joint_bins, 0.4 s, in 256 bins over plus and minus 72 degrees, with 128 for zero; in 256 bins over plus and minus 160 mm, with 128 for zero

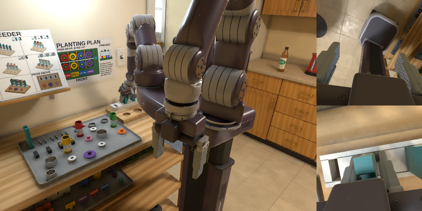R joints 108 46 47 71 -52 -14 28, -48 -653 952, 5 -46 -89, -99 -12 0, 31. L joints 17 -9 22 131 0 36 0, 278 255 1214, 0 0 -100, 29 -96 0, 94. Torso joints 910. Base. Camera 551 548 1538, -54 -73 -42, -81 58 3

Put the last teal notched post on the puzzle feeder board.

133 100 151 141 140 122 111 85 128 128 128 128 128 128 128 255 128 128 128 128
